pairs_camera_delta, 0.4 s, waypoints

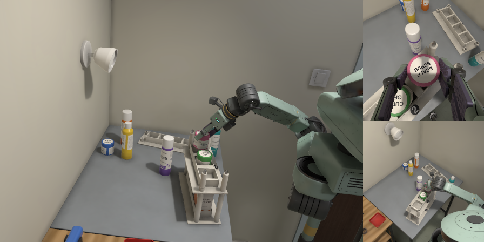R 86 49 1226, -55 52 65, 62 -28 74, 56. Base. Camera 800, 11 -90 -43

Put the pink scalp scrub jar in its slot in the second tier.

position x=+0 y=+6 z=+4 rotation rx=+0.3 ry=-0.1 rz=+0.4 grip=-3
